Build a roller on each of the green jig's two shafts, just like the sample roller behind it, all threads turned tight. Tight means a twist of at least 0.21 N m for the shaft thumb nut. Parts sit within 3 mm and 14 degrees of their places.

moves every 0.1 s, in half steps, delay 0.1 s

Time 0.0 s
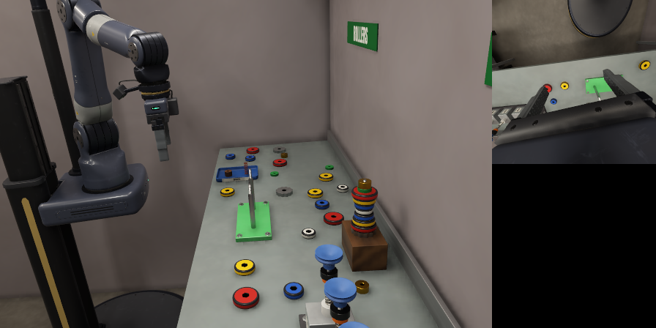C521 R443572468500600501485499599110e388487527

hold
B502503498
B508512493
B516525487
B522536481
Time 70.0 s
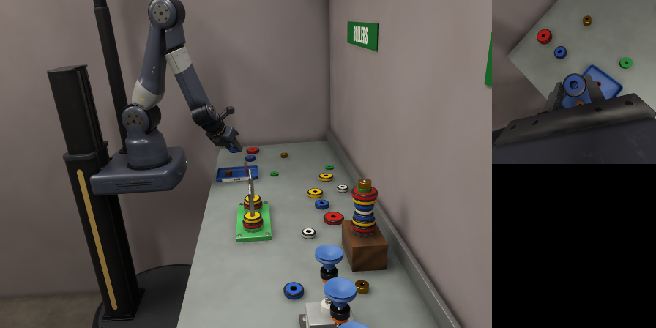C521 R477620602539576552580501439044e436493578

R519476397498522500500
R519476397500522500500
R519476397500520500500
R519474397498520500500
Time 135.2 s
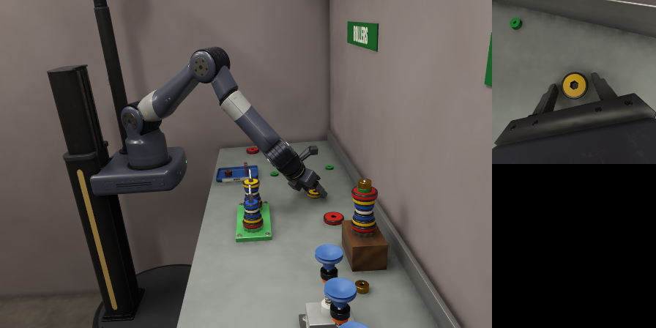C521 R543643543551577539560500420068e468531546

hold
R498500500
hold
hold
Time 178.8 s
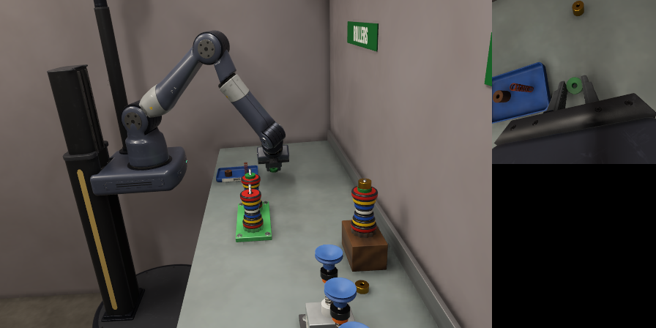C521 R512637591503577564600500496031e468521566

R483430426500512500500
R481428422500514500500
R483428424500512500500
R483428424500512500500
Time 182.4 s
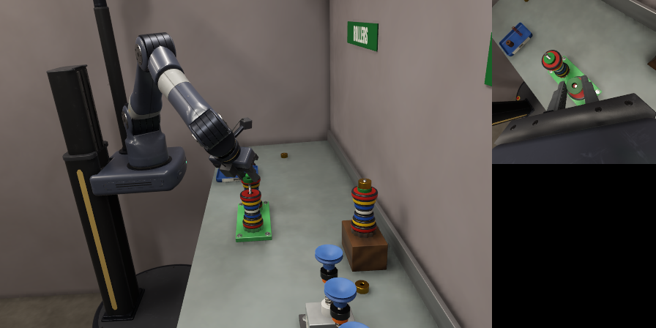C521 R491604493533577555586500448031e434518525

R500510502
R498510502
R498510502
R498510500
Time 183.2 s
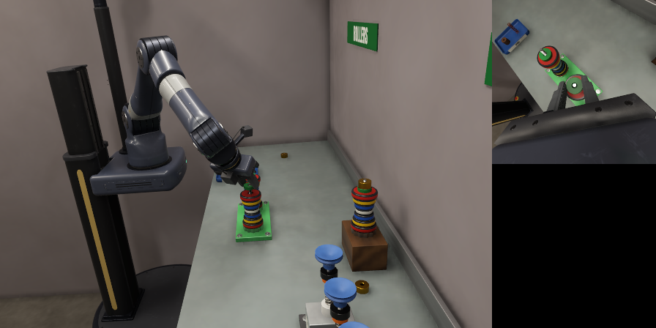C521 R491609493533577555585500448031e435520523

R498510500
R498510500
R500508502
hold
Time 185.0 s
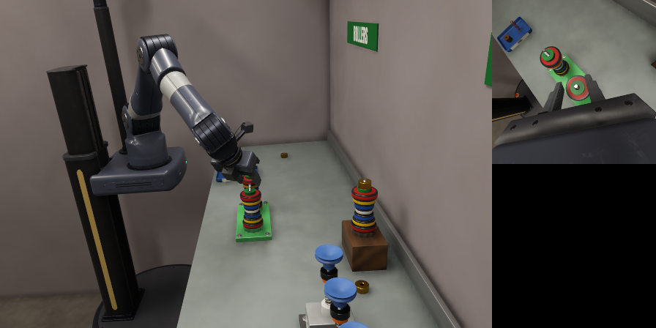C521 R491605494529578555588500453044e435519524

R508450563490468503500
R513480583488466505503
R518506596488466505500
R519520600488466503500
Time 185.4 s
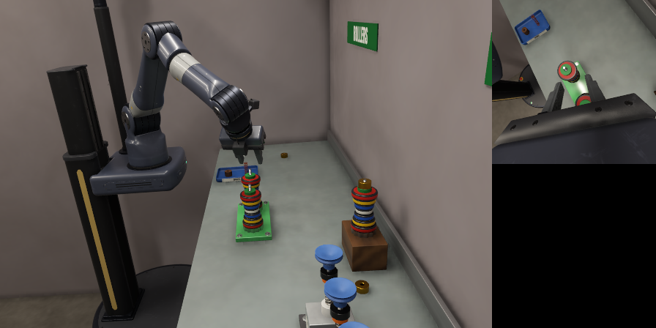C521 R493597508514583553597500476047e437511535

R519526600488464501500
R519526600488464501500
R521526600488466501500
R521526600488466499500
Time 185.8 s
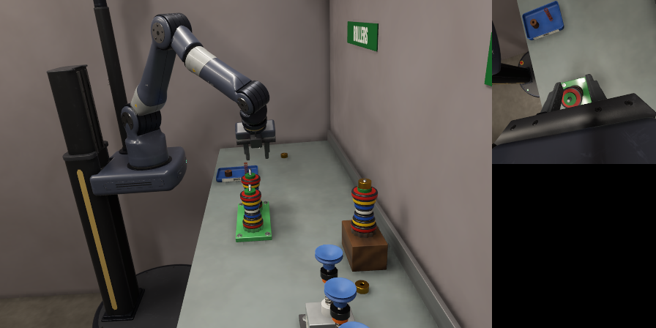C521 R498603530499588547600500503047e443506547

R519526598488466497500
R521524598486466497500
R521524598486466495500
R523526598488464495500
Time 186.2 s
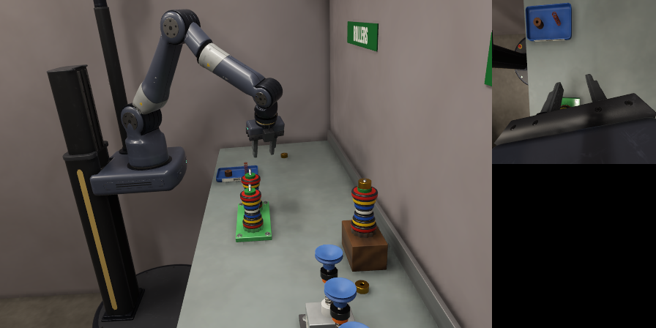C521 R503609552489593536596500529047e448503560

R523526598490464495500
R523526598488466495500
R523524600489466493500
R523524598491466491500
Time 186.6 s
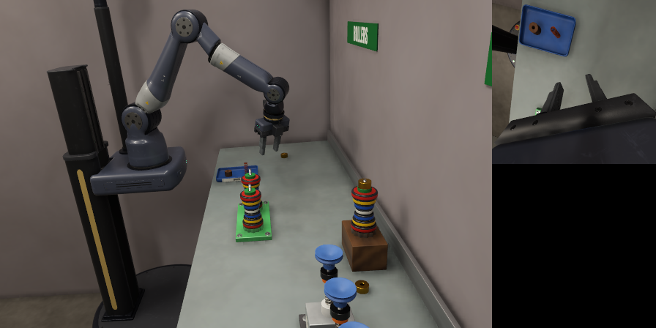C521 R508615574484596524585501553047e453504572

R524524596491466491500
R525524599491466491500
R525524599493464489500
R525524599493466489500
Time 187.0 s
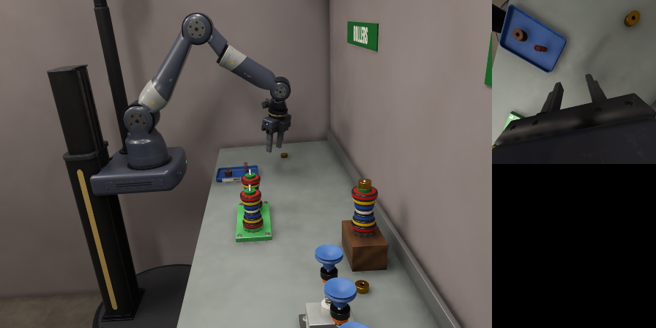C521 R514620596486598512568501574047e458506585

R525524599493466489500
R525524597495466488500
R525524597495466488500
R525524599495466488500
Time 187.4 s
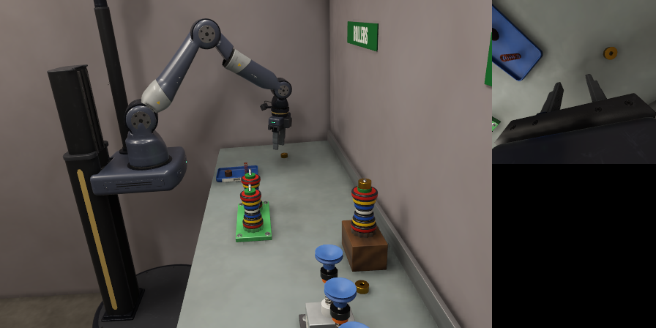C521 R520626617492600504546500589047e462511599

R522520586497470490500
R520516572499476490500
R514510547499484492500
R506506527500490496500
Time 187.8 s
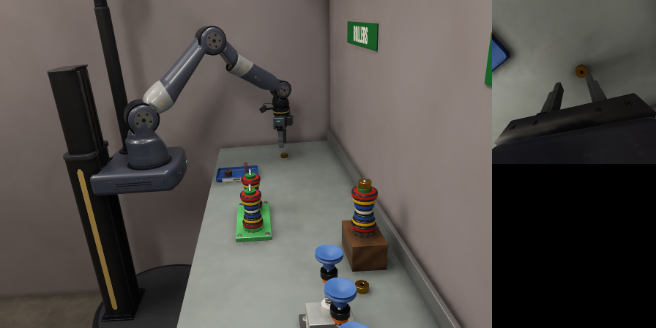C521 R525630634498600500527500596047e464518611

R503502514500494498500
R499500506
R500498502500498500500
hold
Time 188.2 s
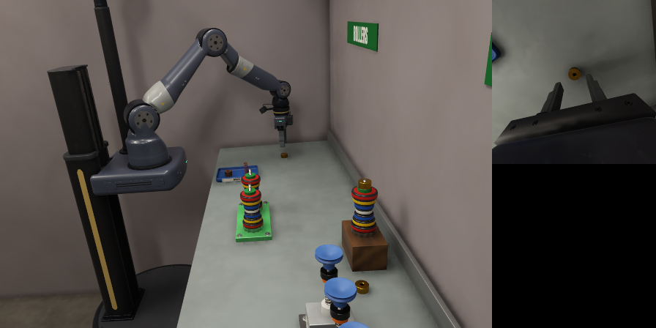C521 R526632638500600499522501597047e465519613

R498498498
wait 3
R498498496
R497498494
hold
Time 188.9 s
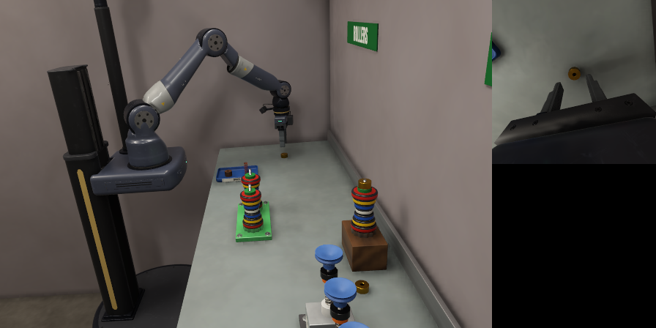C521 R526632638500600500522501598047e465520613

hold
hold
R500518498
R500538498
R500546498
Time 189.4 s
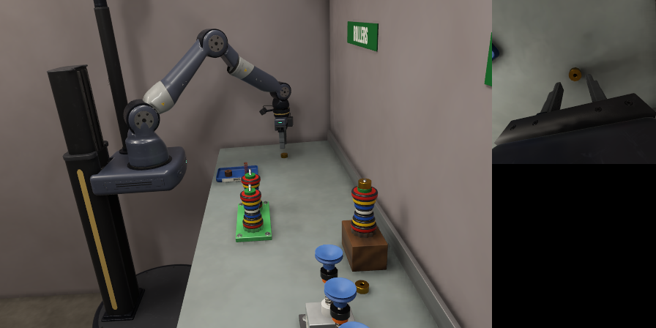C521 R526635638500600499522501598047e465520613

R500542500
R500534500
R498526498502500498476
R498512498
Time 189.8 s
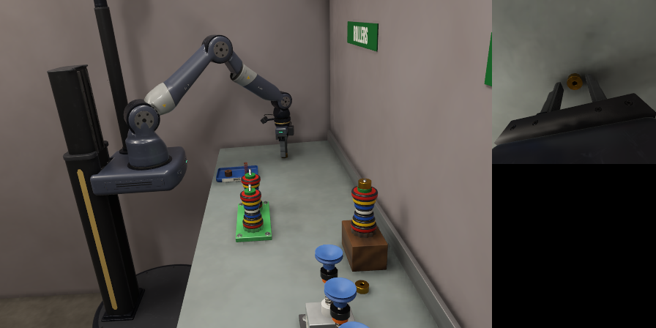C521 R526643638500600500522500598046e469526615

R498504498500500500500
hold
hold
R497478492
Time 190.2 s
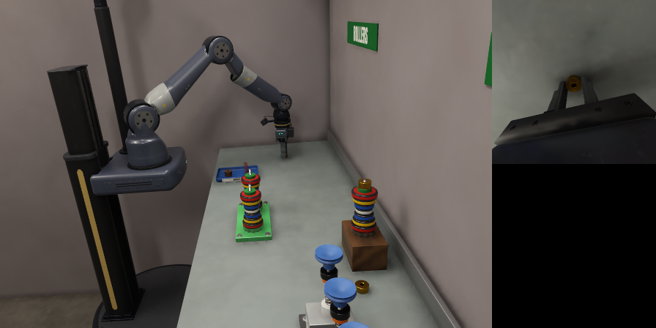C521 R526644638500600500522500598029e469527615

R494460481500500500491
R486456451500498500500
R477462420500494500500
R475466403500492500500
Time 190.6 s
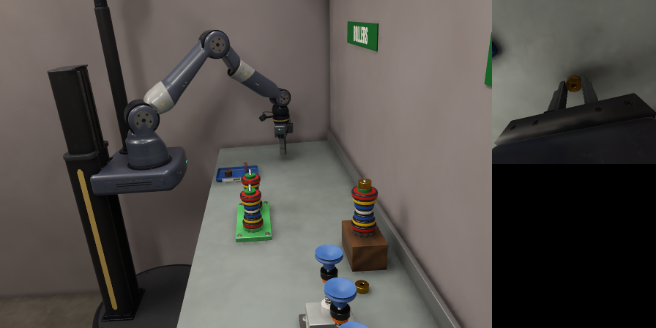C521 R525637630500600500520500598029e467521611

R475468401500492500500
R475468399500494500500
R475466399498494500500
R473466401498494500500
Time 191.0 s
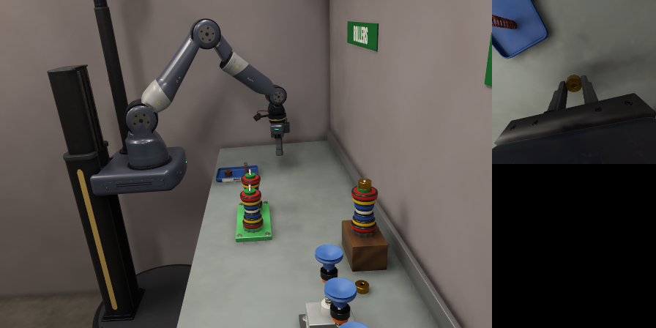C521 R520631612500600501516499599029e462511599

R473468401500494500500
R475468401500492502500
R475468399498492502500
R475468401498494500500
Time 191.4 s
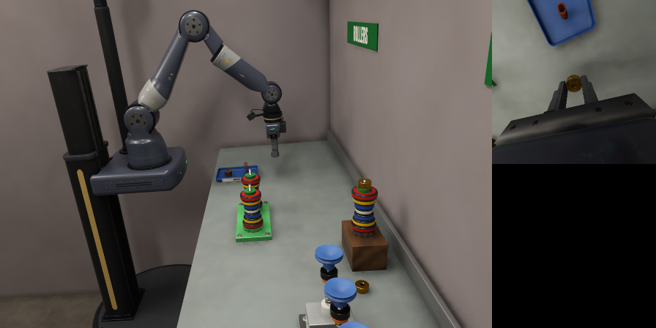C521 R514624587500600501509499600029e455504588

R475466401500494500500
R473468401500494500500
R475468399498492500500
R475468399498492500500
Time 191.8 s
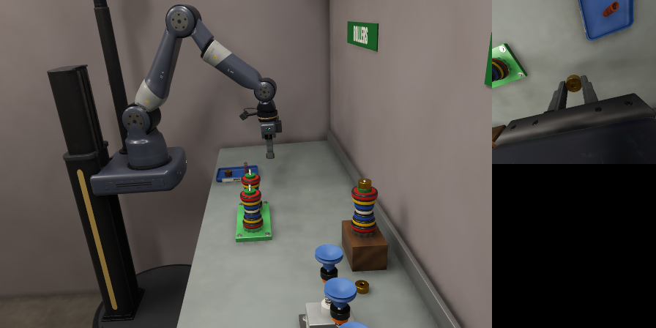C521 R509618568500600501505499600029e448500578

R475468403498494500500
R473468401498494500500
R475466401500494502500
R475466401500494502500
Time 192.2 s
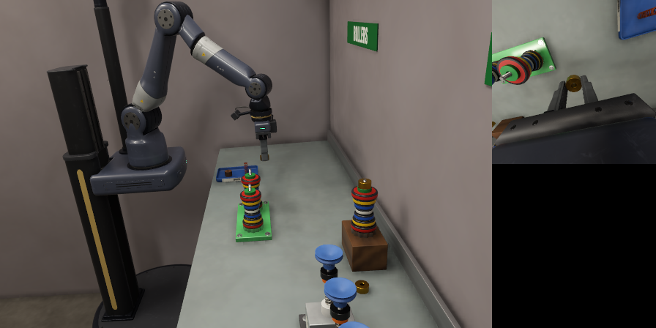C521 R502610544501600500499500600029e442497570

R475468403498494500500
R477474416498494500500
R482478432500494500500
R488490455
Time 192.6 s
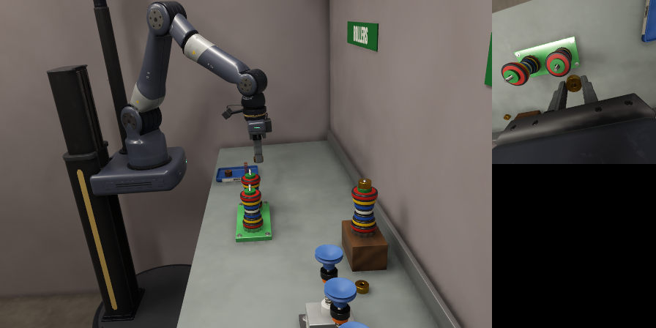C521 R498604526500600500495500600029e438497562

R492500473498498500500
R497504486
R498504496
hold
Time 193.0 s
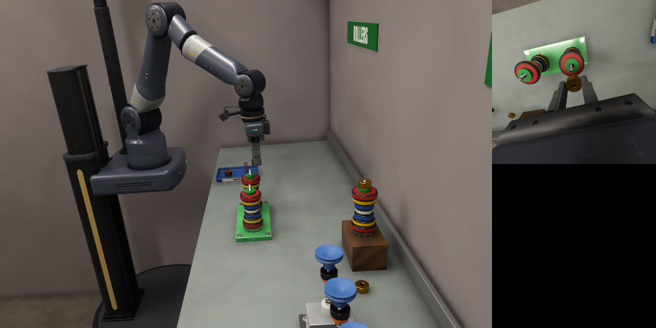C521 R496604519500600500493500600029e438498559

hold
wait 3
R500500504
hold
R500498502
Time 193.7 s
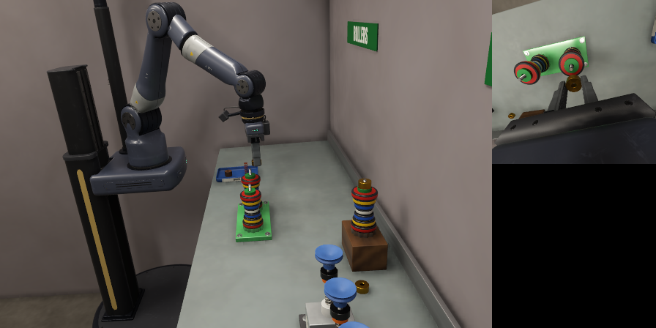C521 R496604519500600500493500600029e438498559

hold
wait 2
R494500499
R488500499
R486500499
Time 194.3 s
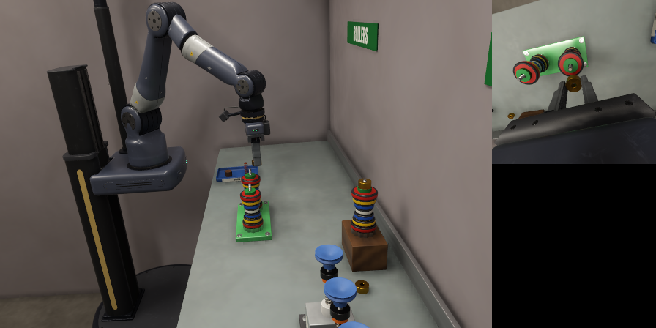C521 R496604519500600500493500600029e438498559

R488500499
R488500499
R488500499
R488500499
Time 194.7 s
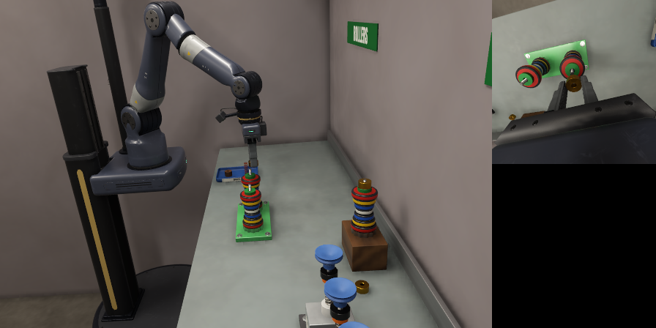C521 R494604519500600500493500600029e436497559

R488500499
R488502499
R492506499
R498508500
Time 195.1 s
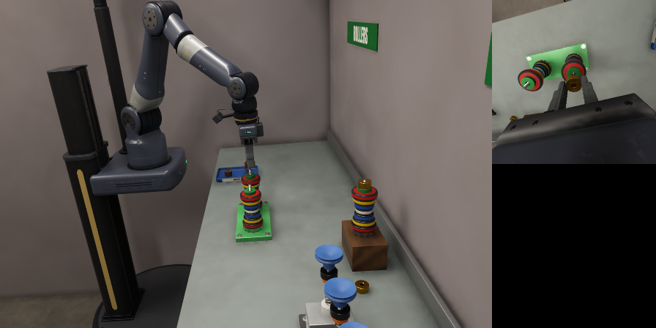C521 R491605519500600500493500600029e435496559

R500510500
R500510500
R498510500
R498510500500500500500
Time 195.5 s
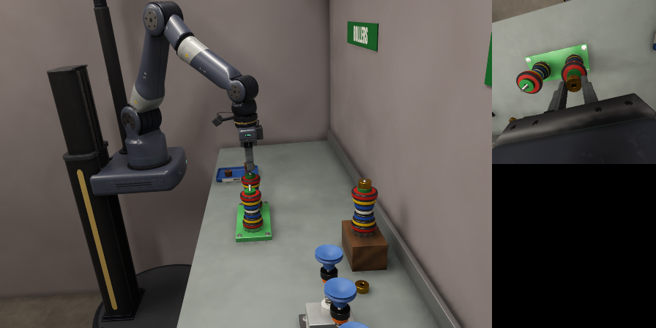C521 R491607519500600500493500600029e436497559

R500510500
R500510500
R500510500
hold
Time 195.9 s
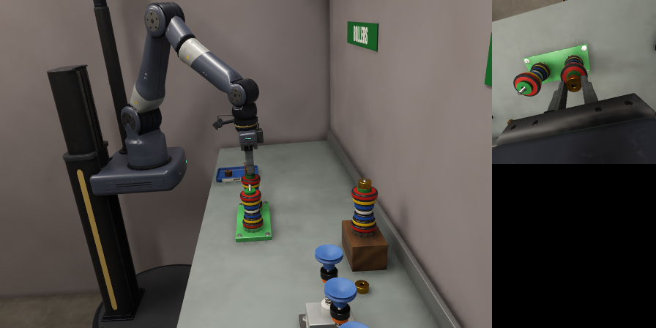C521 R491610519500600500493500600029e437498558

hold
R500504498500530500500
R500504498500564500500
R500504498500588500500
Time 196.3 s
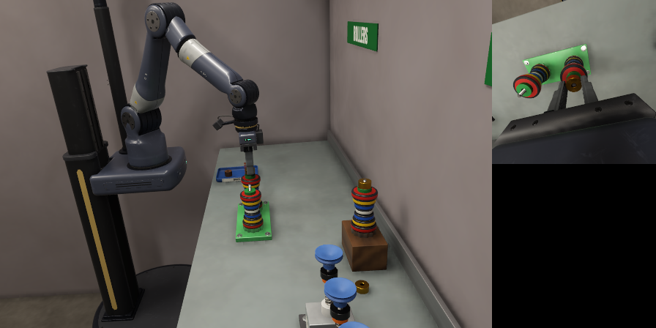C521 R491610519500600500502500600029e437498558

R500504500500602498500
R500504500500612498500
R500504500500612500500
R500504500500612500500
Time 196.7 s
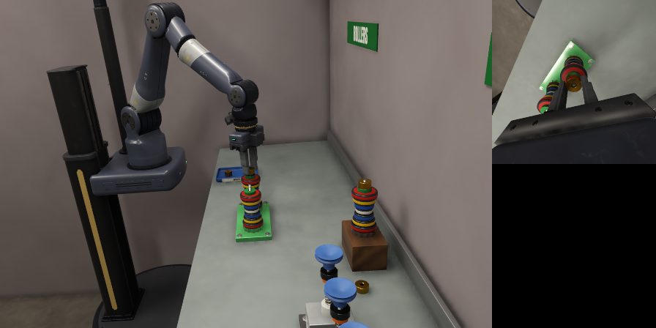C521 R491610519500600500568500574029e437498558

R500504500500610498500
R502504500500610498500
R502504500500610498500
R502504500500612498500
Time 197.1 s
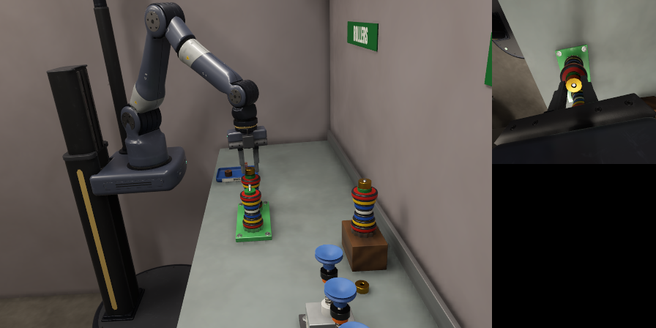C521 R491610519500600500600500500029e437498558

R502504500500610498500
R502504500500612498500
R502504500500610498500
R502502500500612498500
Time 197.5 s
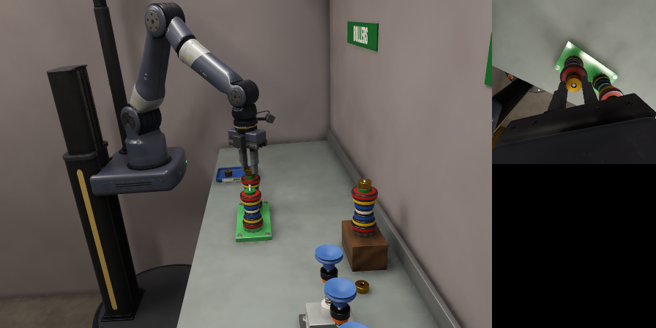C521 R491610519500600500567500426029e437498558

R502502498500608498500
R502502498500588498500
R502502498500570498500
R502502498500560500500
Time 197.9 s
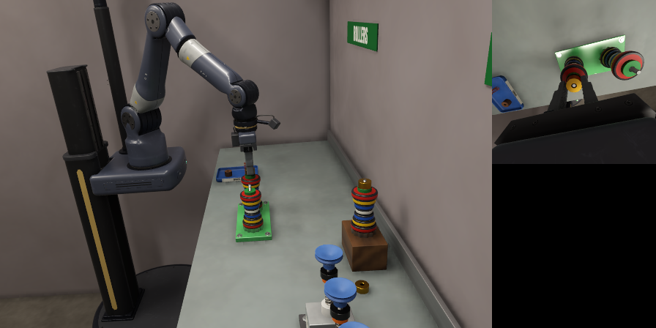C521 R491610519500600500498500400029e437498558

R502502498500550500500
R502502498500530498500
R502502498500512498500
hold
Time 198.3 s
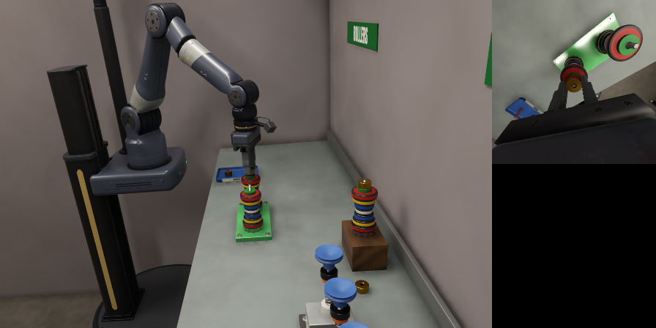C521 R491610519500600500464500407029e437498558

hold
R500500500500500500500
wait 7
R500498500500500500511
R500500500
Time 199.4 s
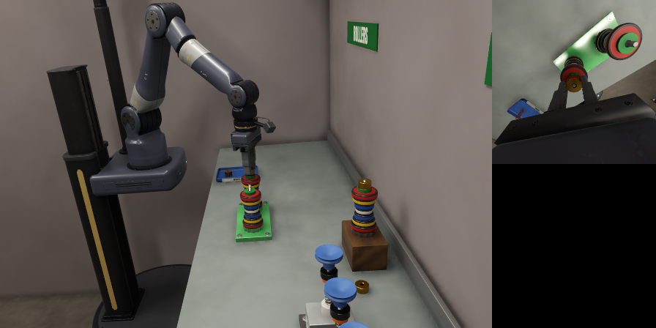C521 R491610519500600500463500407029e437498558

hold
hold
hold
R498500500500480500500
R500502498500450500500
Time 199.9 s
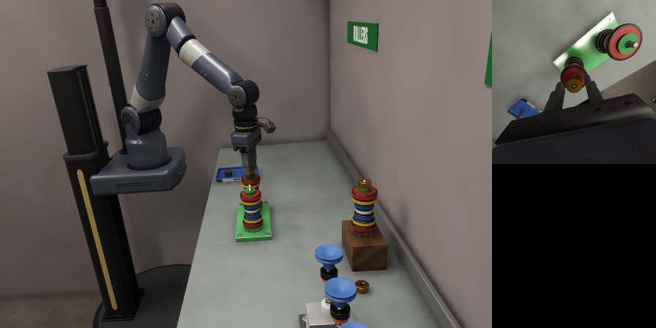C521 R491610519500600500463500407040e437498558

R500502498500424500500
R500500500500404500500
R498498500500394500500
R498498500500390500500
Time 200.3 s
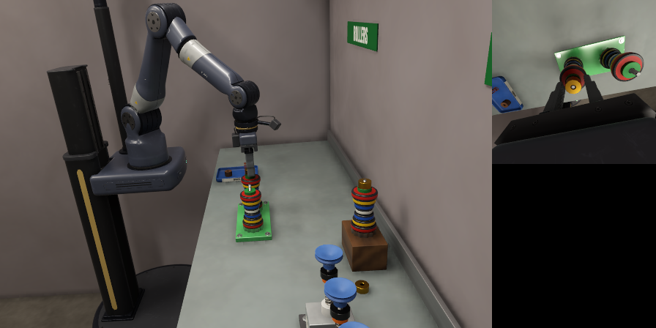C521 R491611519500600500515500401040e438498557

R498498500500390500500
R500498502500392500500
R500500502500392500500
R498500500500388500500
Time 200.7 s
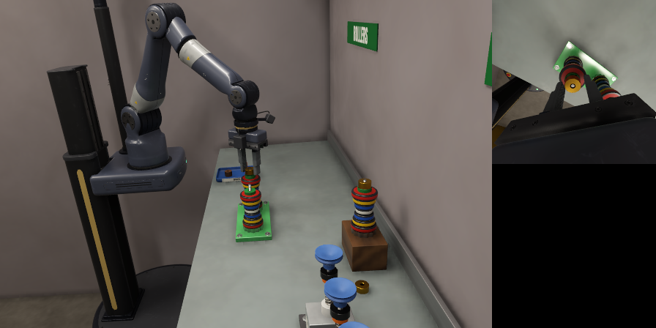C521 R491610519500600500583500444040e438498557

R498498500500392500500
R498498500500392500500
R500498502500390500500
R500500500500392500500
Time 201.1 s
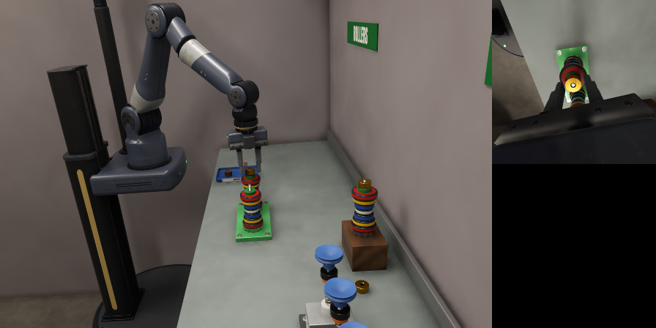C521 R491610519500600500597500524040e437498557

R500500500500390500500
R498498500500390500500
R498498500498390500500
R498498500498390500500
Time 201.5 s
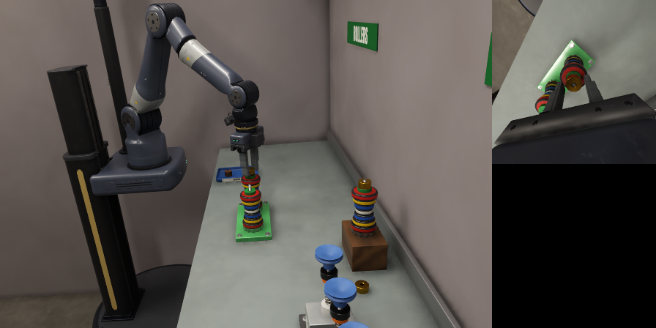C521 R491610519500600500557500582040e437498557

R500498502500390500500
R500498502500392500500
R498500500500392500500
R498500500498390502500
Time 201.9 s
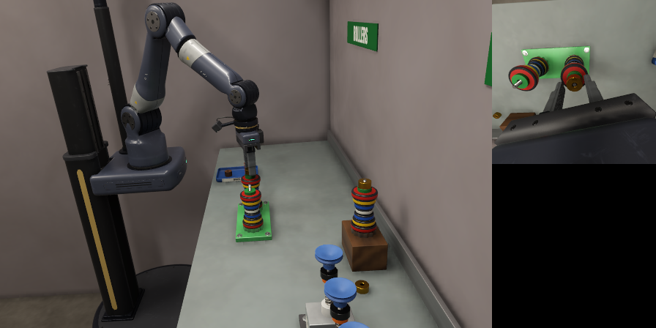C521 R491610519500600500468500595040e437498557

R498500500498390500500
R500498502500392500500
R498498500500390500500
R500498500500390500500
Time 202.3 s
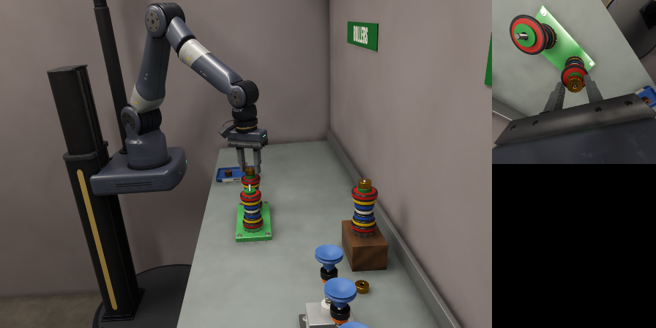C521 R491610519500600500413500549040e437498558

R498498500500396500500
R498500500498404500500
R498500500498420500500
R500498502500438500500
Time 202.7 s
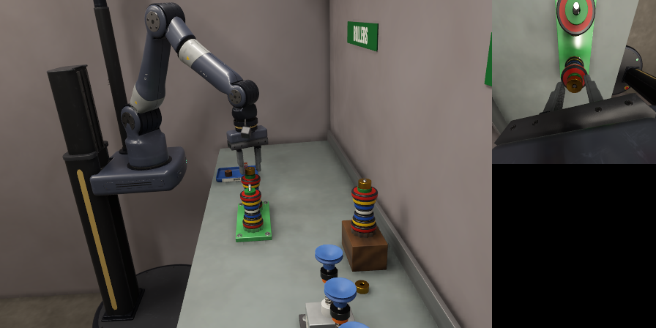C521 R491610518500600500407500463040e437498557

R500498500500458500500
hold
hold
R498498502500500500477
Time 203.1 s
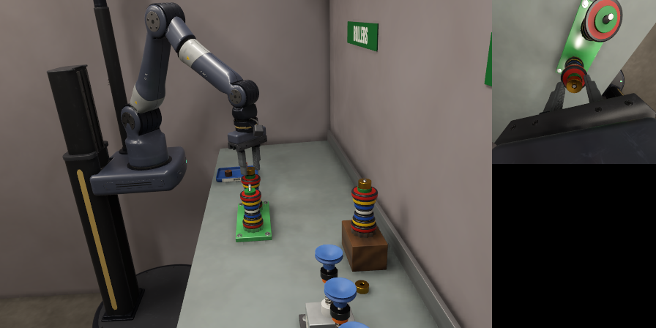C521 R491610519500600500424500435040e437498558

hold
hold
R500500500
hold
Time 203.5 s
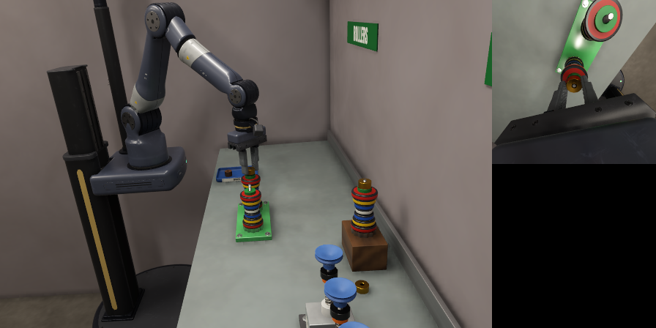C521 R491610519500600500424500435029e437498558

R500500500500520500500
R500500500500550500500
R500500500500578500500
R500500500500598500500
